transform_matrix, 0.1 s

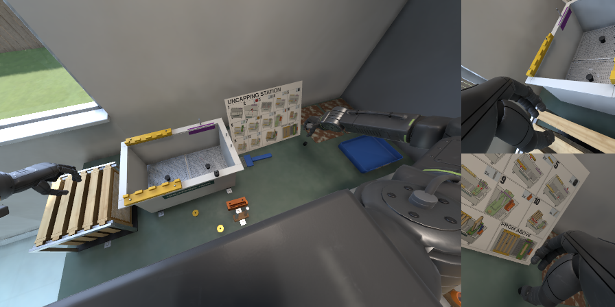R 457 -534 149, 0 1 -100, 92 -39 -1, 31, tips 13 18 104, 20 61 105, 5 61 105, -8 34 56, -18 33 50. L 423 358 296, 0 0 -100, -82 57 0, 27, tips 12 -20 105, 20 -59 105, 5 -59 105, -8 -34 56, -17 -33 50. Base. Head -19 57. Camera 118 -23 716, 51 -18 -84, -33 -94 0
right matrix: 0.390 0.921 -0.004 0.457 0.921 -0.390 0.007 -0.534 0.005 -0.007 -1.000 0.149; gripper: 0.031; thumb: 0.013 0.018 0.104; index: 0.020 0.061 0.105; middle: 0.005 0.061 0.105; ring: -0.008 0.034 0.056; little: -0.018 0.033 0.050
left matrix: -0.567 -0.824 0.002 0.423 -0.824 0.567 0.001 0.358 -0.002 -0.002 -1.000 0.296; gripper: 0.027; thumb: 0.012 -0.020 0.105; index: 0.020 -0.059 0.105; middle: 0.005 -0.059 0.105; ring: -0.008 -0.034 0.056; little: -0.017 -0.033 0.050
base: 0.000 0.000 0.000
head: -0.338 0.999

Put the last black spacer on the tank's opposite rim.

right matrix: 0.559 0.829 0.002 0.464 0.829 -0.559 0.000 -0.566 0.001 0.002 -1.000 0.109; thumb: 0.013 0.017 0.104; middle: 0.005 0.062 0.105
left matrix: -0.567 -0.823 0.003 0.423 -0.823 0.567 0.000 0.358 -0.002 -0.003 -1.000 0.296; index: 0.020 -0.060 0.105; middle: 0.005 -0.060 0.105; ring: -0.008 -0.034 0.055; little: -0.018 -0.033 0.049
head: -0.336 0.999
